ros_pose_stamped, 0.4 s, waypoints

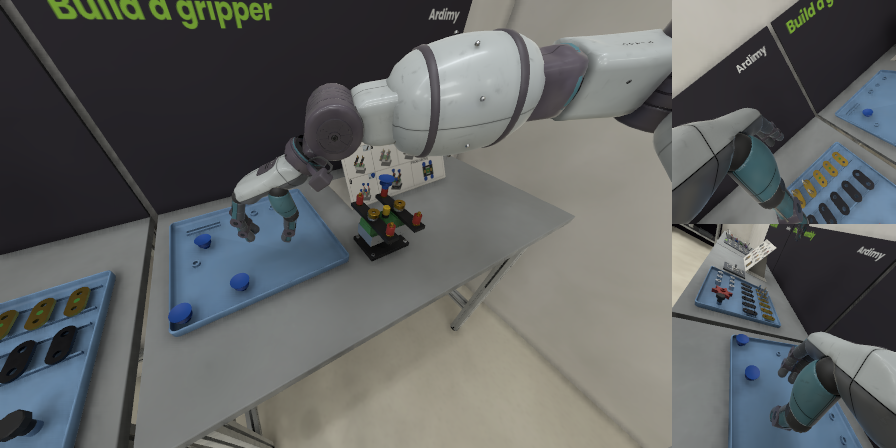R 593 27 126, 3 7 -100, 36 93 8, 50, tips 21 23 154, 34 93 155, 9 93 154. L 506 547 357, 0 0 -100, -100 0 0, 119, tips 21 14 152, 30 -130 154, 6 -130 154. Base. Head -15 42. Camera 237 -22 444, 72 -19 -67, -26 -97 0
right_pose: {position: {x: 0.5933, y: 0.0265, z: 0.1259}, orientation: {x: 0.181, y: 0.983, z: 0.038, w: 0.006}}
right_gripper: {position: 0.0500}
right_thumb: {thumb_x: 0.0212, thumb_y: 0.0227, thumb_z: 0.1535}
right_index: {index_x: 0.0340, index_y: 0.0931, index_z: 0.1548}
right_middle: {middle_x: 0.0092, middle_y: 0.0931, middle_z: 0.1544}
left_pose: {position: {x: 0.5055, y: 0.5470, z: 0.3567}, orientation: {x: -0.707, y: 0.707, z: 0.001, w: 0.001}}
left_gripper: {position: 0.1190}
left_thumb: {thumb_x: 0.0214, thumb_y: 0.0135, thumb_z: 0.1519}
left_index: {index_x: 0.0299, index_y: -0.1296, index_z: 0.1536}
left_middle: {middle_x: 0.0057, middle_y: -0.1301, middle_z: 0.1545}
base: {forward: 0.0000, left: 0.0000, turn_left: 0.000}
head: {pan: -0.260, tilt: 0.728}

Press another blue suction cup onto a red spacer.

right_pose: {position: {x: 0.5653, y: 0.0976, z: 0.0823}, orientation: {x: 0.166, y: 0.986, z: 0.036, w: 0.006}}
right_gripper: {position: 0.0502}
right_thumb: {thumb_x: 0.0211, thumb_y: 0.0226, thumb_z: 0.1537}
right_index: {index_x: 0.0340, index_y: 0.0932, index_z: 0.1548}
left_pose: {position: {x: 0.5055, y: 0.5472, z: 0.3569}, orientation: {x: -0.707, y: 0.707, z: 0.000, w: 0.000}}
base: {forward: 0.0001, left: 0.0002, turn_left: 0.000}
head: {pan: -0.258, tilt: 0.727}
